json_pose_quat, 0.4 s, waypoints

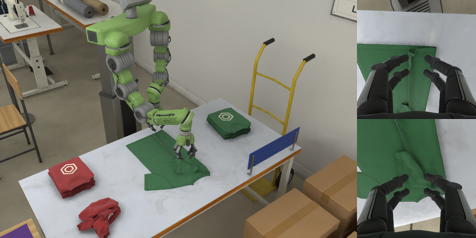R 537 -272 89, 0 0 -100, 69 73 0, 32, tips 18 -24 146, 18 24 146, -18 24 146, -18 -24 146. L 243 -111 75, 0 0 -100, 39 92 0, 32, tips 18 24 147, 18 -24 147, -18 -24 147, -18 25 146. Base. Camera 1241 -1527 1322, -42 71 -57, 86 51 -1
{"right": {"position": [0.537, -0.272, 0.089], "rotation": [0.001, 0.369, 0.929, -0.001], "gripper": 0.032, "thumb": [0.018, -0.024, 0.146], "index": [0.018, 0.024, 0.146], "middle": [-0.018, 0.024, 0.146], "ring": [-0.018, -0.024, 0.146]}, "left": {"position": [0.243, -0.111, 0.075], "rotation": [0.002, 0.200, 0.980, 0.001], "gripper": 0.032, "thumb": [0.018, 0.024, 0.147], "index": [0.018, -0.024, 0.147], "middle": [-0.018, -0.024, 0.147], "ring": [-0.018, 0.025, 0.146]}, "base": [0.000, 0.000, 0.000]}

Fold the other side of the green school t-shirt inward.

{"right": {"position": [0.536, -0.272, 0.089], "rotation": [0.001, 0.369, 0.930, 0.000]}, "left": {"position": [0.241, -0.113, 0.075], "rotation": [0.002, 0.200, 0.980, 0.002], "gripper": 0.033, "index": [0.018, -0.025, 0.147], "middle": [-0.018, -0.025, 0.147], "ring": [-0.018, 0.024, 0.147]}, "base": [-0.028, -0.064, 0.001]}
